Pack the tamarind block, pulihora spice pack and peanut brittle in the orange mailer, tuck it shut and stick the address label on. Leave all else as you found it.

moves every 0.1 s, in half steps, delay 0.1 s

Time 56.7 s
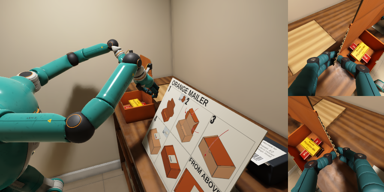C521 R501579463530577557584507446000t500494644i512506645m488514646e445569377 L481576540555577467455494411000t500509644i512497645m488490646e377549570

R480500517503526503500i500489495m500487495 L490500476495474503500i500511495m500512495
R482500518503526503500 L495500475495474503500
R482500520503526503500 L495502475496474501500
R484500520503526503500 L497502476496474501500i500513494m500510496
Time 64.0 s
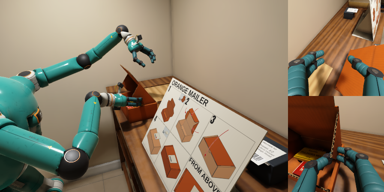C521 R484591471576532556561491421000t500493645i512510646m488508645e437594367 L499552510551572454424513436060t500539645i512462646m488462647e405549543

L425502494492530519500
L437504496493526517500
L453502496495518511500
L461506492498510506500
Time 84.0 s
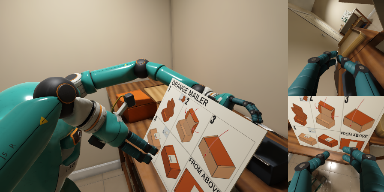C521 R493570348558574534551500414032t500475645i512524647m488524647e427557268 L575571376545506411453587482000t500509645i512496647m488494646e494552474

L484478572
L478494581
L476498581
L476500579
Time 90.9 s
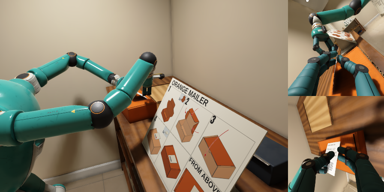C521 R495582482492577564510564424006t500488645i512511647m488511646e457567391 L475584495551502414443576468000t500509645i512496647m488494646e381548558

R491508524 L491516496491500524500
R488510532 L494514498491500524500
R487512536 L496510499492502521500
R485516539 L498508499494502515500
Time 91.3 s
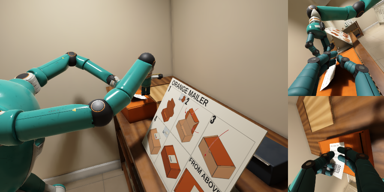C521 R494584487492577564510564424006t500488645i512511647m488511646e456567395 L473587494550505414431562463000t500509645i512496647m488494646e380547558

R486518537 L500506500496500509500
R487518529 L500502500498500506500
R492516521
R496510511
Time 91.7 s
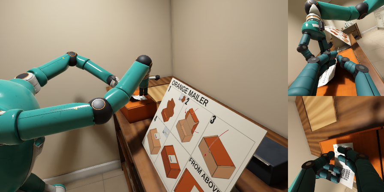C521 R490588496492577564510564424006t500488645i512511647m488511646e455569401 L473588494549506413425554461000t500509645i512496647m488494646e381547558

hold
hold
hold
R497504501 L502500501
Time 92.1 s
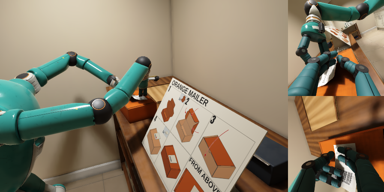C521 R490588497492577564510564424006t500488645i512511647m488511646e455569402 L473588494549506413425554461000t500509645i512496647m488494646e381547558

R495508502
R495510502 L502500501
R495510502 L504500501
R495510502
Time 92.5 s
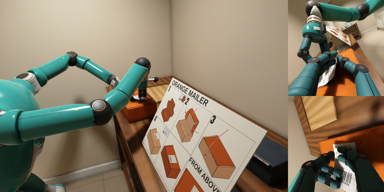C521 R489590497492577564510564424006t500488645i512511647m488511646e455570401 L473588494549506413425554461000t500509645i512496647m488494646e381547558

R495510502 L502500501
R495510502 L502500501
R497510503
R499512502
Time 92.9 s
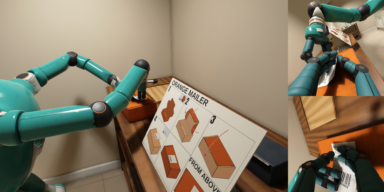C521 R488592497492577564510564424006t500488645i512511647m488511646e455572401 L474588495549506413425554461000t500509645i512496647m488494646e382547557

R500514500m500501501
R500498500 L500500500
Rm500504502
Rm500504501
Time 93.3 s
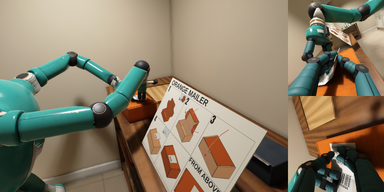C521 R488592497492577564510564424006t500488645i512511647m488510646e455572401 L474588495549506413425554461000t500509645i512496647m488494646e382547557

Rm500502500
hold
hold
R499504502490494498500 L502500501
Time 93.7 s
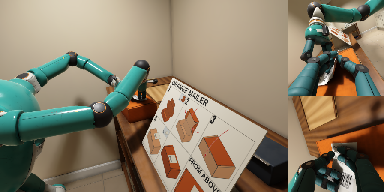C521 R488592498492577564510564424006t500488645i512511647m488511646e455572401 L474588495549506413425554461000t500509645i512496647m488494646e382547557

R499506504482488497500 L504500500
R498508506482488497500 L506502502
R499514504486490497500m500503502
R499518502492494499500
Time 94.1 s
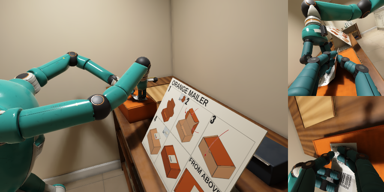C521 R488593498489583555516556419005t500488645i512511646m488509645e452567408 L474588495549506413425554461000t500509645i512495647m488495646e382547557

R499522502m500505503
R499524502i500504501m500507503
R499528502i500505502
Ri500507503m500511504
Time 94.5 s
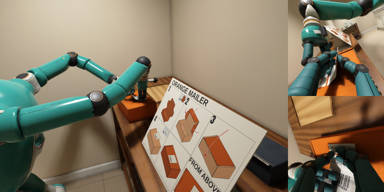C521 R488595498488585552519553418001t500488645i512506644m488505644e451565410 L474589495549506413425554461000t500509645i512495647m488495646e383547557

Ri500509504m500513505
Ri500511504m500515505
Ri500512505m500517505 Li500506498m500501500
Ri500513505m500518506 Lt500496499i500505498
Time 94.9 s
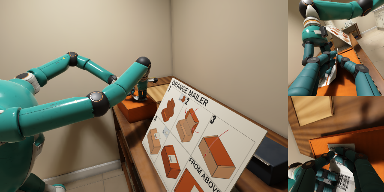C521 R488595497488585552519553417000t500488645i512506644m488504644e451566410 L474589495549506413425554461000t500509645i512495647m488496646e383547557

R499528504i500514506m500519506 Lt500499500i500502500m500501500
R499530504i500515506m500520506 Lt500501500i500499500m500499500
Ri500516506m500521506 Lt500502500i500498500m500498500
Ri500517507m500523507 Lt500503500i500496500m500496500
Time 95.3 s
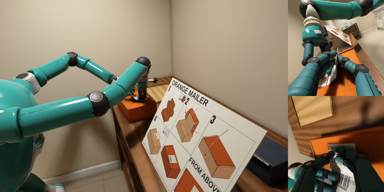C521 R488595498489584552519553418001t500488645i512507644m488506644e452566410 L474589495549506413425554461000t500510646i512494648m488495646e382547557

Ri500518507m500524507 L501498498t500505500i500495500m500495500
Ri500519507m500524507 L499498497t500507500i500491499m500493500
Rm500525507 L494498498t500508500i500493499m500494500
R499534502497500501500i500520506m500526506 L489496496498500499500t500507500m500495500
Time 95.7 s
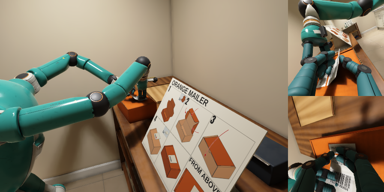C521 R488594498489584553519554418003t500488645i512508645m488507645e452566410 L474589495550506413425554461009t500515645i512488647m488490646e382547557

Rm500526507 L484494492i500498500
Ri500521507m500527507 L478492490
Ri500521506m500525506 L476492491t500505501m500499501
Rm500525506 L473490488
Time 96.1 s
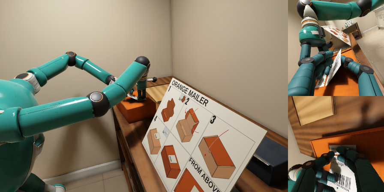C521 R487594498489584552519554418005t500488645i512509646m488510646e452566410 L471589494551506414426554460014t500516644i512485647m488486646e380547558

Ri500521506m500526506 L468488484t500506502
Ri500522506 L467484481
Ri500519505 L473486486t500505502
L488500498t500498501
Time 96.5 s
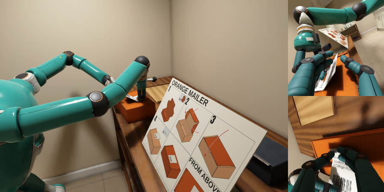C521 R487594498489584552519554418007t500488645i512510647m488512647e452566410 L465586491550505413426555461018t500520646i512485647m488485647e376546560

Ri500519505 L497504501t500495500
Rm500523505
Ri500520505
hold
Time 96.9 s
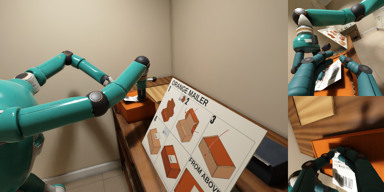C521 R487594498489584552519553418006t500488645i512510647m488512647e451566410 L464586490550505413426554461014t500516646i512485647m488485647e374545561

hold
Ri500521505m500522505
L506504502
L507504503
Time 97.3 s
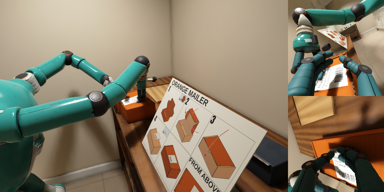C521 R487594498489585552520553418006t500488645i512510647m488512647e452566410 L464586490549505413426554461014t500516646i512485647m488485647e374545561

L507504503
Rm500521505
Ri500522504
hold
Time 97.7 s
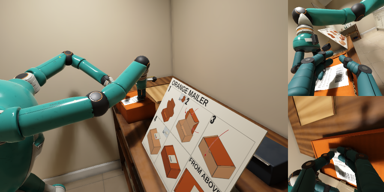C521 R487594498489585552520553418006t500488645i512510647m488512647e452565410 L464586491549505413426554461014t500516646i512485647m488485647e375546561

R507536498 L503500503t500504500i500496500m500496500
R507528498i500522505 L495488509t500513500i500487500m500487500
R507518498m500520505 L487474517t500518500i500482500m500482500
R507508498 L481464527501500496500
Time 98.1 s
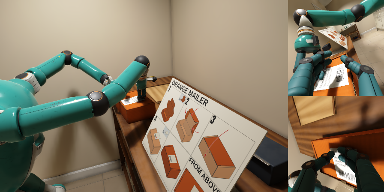C521 R487593498489585552520553418008t500488645i512512646m488513647e451565410 L463584492550505413426554461028t500523646i512479647m488479647e373545561

R505500498m500518504 L479460539503500493500
R502494494m500515503 L480462546506500489500
R494494493i500513503m500511502 L483464551507500488500
R486496492i500508502m500506501 L486466555506500485500e468490505
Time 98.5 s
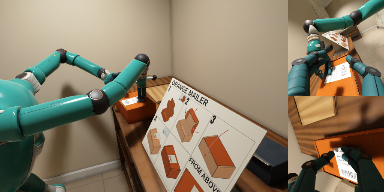C521 R487591498489585552519553417020t500488645i512525650m488525650e452564410 L458575502550505414430561463050t500534646i512467647m488467647e362541564

R483500494i500502501m500500501 L487470557506502483500
R487504495i500498500m500496499 L488468555506502483500
R492504499i500495499m500492498 L488470553506500485500
R496504500i500493498m500489497 L491478541505500487500
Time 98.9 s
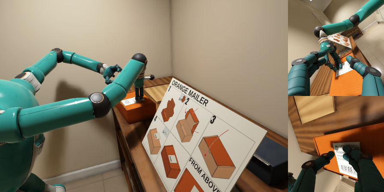C521 R484591497489585552519553417020t500488645i512524650m488525651e453566408 L455568513550503414437570466051t500534646i512467647m488467647e357541565

Ri500491498m500489497 L494486528504500491500
Ri500491497 L497494514
Ri500493498m500495498
Ri500495498
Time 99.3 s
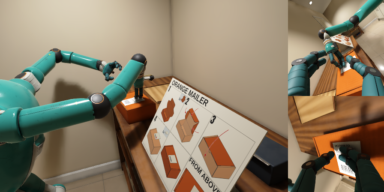C521 R483591497488585552519553417009t500488645i512515648m488513647e453566407 L454566518550502414441574468051t500534646i512467647m488467647e354541565

hold
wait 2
L498500499
L497498497
hold
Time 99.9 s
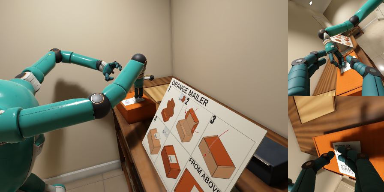C521 R483591497488585552519553417007t500488645i512512646m488512646e453566407 L454566518550502414441574467051t500534646i512467647m488467647e354541565

hold
hold
R503508497
R505516493500498500500
R505518493
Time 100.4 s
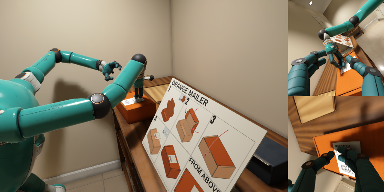C521 R484592497488585552519553417007t500488645i512512646m488512646e453567407 L454565518550502414441574467051t500534646i512467647m488467647e353541565

R504516495
R500512496
R495508496i500502501
R485506494499498502500i500504502m500502501
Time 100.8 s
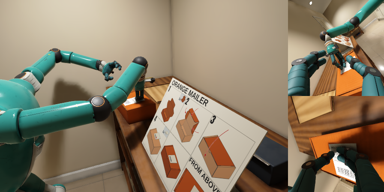C521 R484594496488585552519553418004t500488645i512508645m488509645e453569405 L454565518550502414441574467051t500534646i512467647m488467647e353541565

R476504491499496502500
R468504488500496500500i500505503m500503502
R463506484500496500500i500506503m500503502e510514467
R461506483500494500500
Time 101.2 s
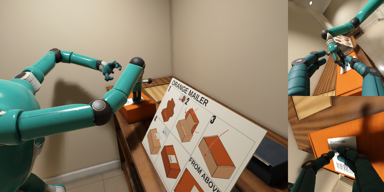C521 R480594494487585552521553418005t500488645i512509646m488510646e454571402 L454565518550502414441574467051t500534646i512467647m488467647e354541565

R461508483497494501500i500506502m500503501
R464508487497496501500i500506502m500503501
R468508488499496502500i500507502m500504501
R476508491
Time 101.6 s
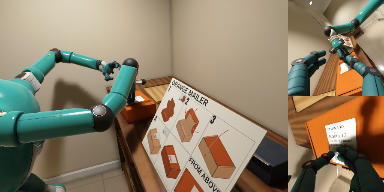C521 R472594491486585551524553419005t500488645i512510646m488510647e456574396 L454565518550502414441574467051t500534646i512467647m488467647e353541565

R483510494i500507502
Ri500508502m500504501
R496508499
hold
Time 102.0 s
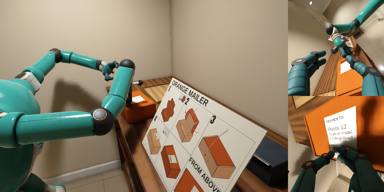C521 R468595489485584551525554419005t500488645i512510646m488510646e456575394 L454565518550502414441574467051t500534646i512467647m488467647e353541565

Ri500509503m500505501
R499504497t500495500i500514503m500510501
R500486496t500487500i500524502m500520501
R504462491t500479500i500535500m500530500
R504438482i500533498m500521499
